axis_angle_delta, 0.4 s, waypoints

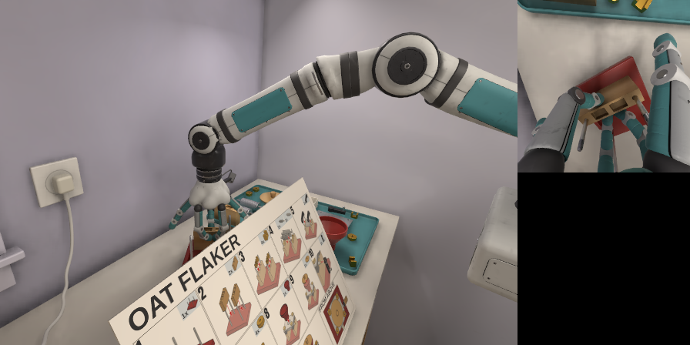R 677 327 848, 0 -1 -100, -78 63 -1, 20, tips 0 -13 144, 102 -33 138, 11 20 144, -5 18 145, -100 -32 139. Base. Camera 167 722 1259, 62 -70 -36, -73 -68 4

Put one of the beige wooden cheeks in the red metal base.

position: 0.8 0.2 0.2; rotation: 0.31 -0.93 0.20 0.7; gripper: 0.6; thumb: 0.0 2.1 -1.5; index: -1.1 0.3 0.6; middle: -0.9 -1.8 -1.1; ring: 0.8 -2.2 -1.3; little: 1.1 0.3 0.5
base: 0.0 0.0 -0.1
